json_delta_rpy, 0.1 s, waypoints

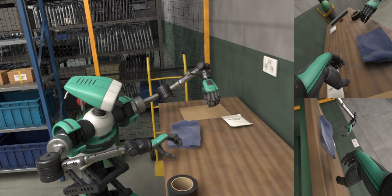R 615 33 44, 61 46 -64, -7 84 54, 46, tips 15 17 124, 21 77 126, 4 77 125, -13 77 121, -27 80 109. L 588 434 135, -1 1 -100, -74 67 1, 45, tips 15 -17 124, 21 -77 125, 4 -77 125, -13 -78 122, -27 -80 109. Camera 1200 -800 642, -62 72 -31, 77 63 -10

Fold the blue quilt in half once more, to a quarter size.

{"right": {"position": {"x": 0.0, "y": -0.5, "z": 0.2}, "rotation": {"roll": -0.3, "pitch": 0.1, "yaw": 0.3}, "thumb": {"thumb_x": 0.1, "thumb_y": 0.0, "thumb_z": 0.0}, "index": {"index_x": 0.0, "index_y": -0.5, "index_z": 0.0}, "middle": {"middle_x": 0.0, "middle_y": -0.5, "middle_z": 0.0}, "little": {"little_x": -0.1, "little_y": -0.1, "little_z": 0.0}}, "left": {"position": {"x": -0.2, "y": 0.9, "z": 0.1}, "rotation": {"roll": -0.2, "pitch": -0.1, "yaw": -0.3}, "thumb": {"thumb_x": -0.1, "thumb_y": 0.4, "thumb_z": 0.0}, "index": {"index_x": 0.0, "index_y": -0.1, "index_z": 0.0}, "middle": {"middle_x": 0.0, "middle_y": -0.1, "middle_z": 0.0}, "ring": {"ring_x": 0.0, "ring_y": -0.1, "ring_z": 0.0}, "little": {"little_x": 0.0, "little_y": -0.2, "little_z": 0.0}}}
